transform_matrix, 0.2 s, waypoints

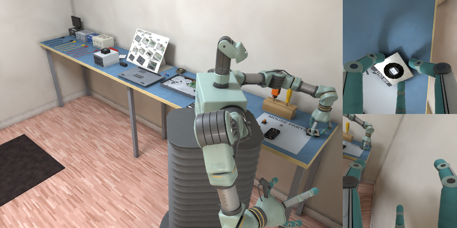R 177 -487 1099, 88 47 -8, 47 -88 -4, 142, tips 0 -82 147, 71 41 147, -71 41 147. L 640 210 835, 0 0 -100, 93 -37 0, 60, tips 0 29 144, 39 -19 146, -37 -18 146. Base. Camera -215 -1073 1788, 2 85 -53, 100 -3 -1
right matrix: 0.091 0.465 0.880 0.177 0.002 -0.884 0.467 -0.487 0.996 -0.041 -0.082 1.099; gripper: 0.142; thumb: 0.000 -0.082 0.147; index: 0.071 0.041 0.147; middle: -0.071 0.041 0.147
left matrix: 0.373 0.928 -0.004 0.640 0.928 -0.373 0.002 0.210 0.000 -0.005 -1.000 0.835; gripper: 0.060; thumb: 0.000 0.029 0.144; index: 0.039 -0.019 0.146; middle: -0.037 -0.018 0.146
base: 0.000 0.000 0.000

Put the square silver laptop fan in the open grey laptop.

right matrix: 0.091 0.465 0.880 0.177 0.002 -0.884 0.467 -0.486 0.996 -0.041 -0.082 1.099
left matrix: 0.376 0.926 0.001 0.641 0.926 -0.376 -0.001 0.209 -0.001 0.001 -1.000 0.834; gripper: 0.039; thumb: 0.000 0.017 0.140; index: 0.010 -0.006 0.137; middle: -0.008 -0.005 0.136
base: 0.000 -0.001 0.000
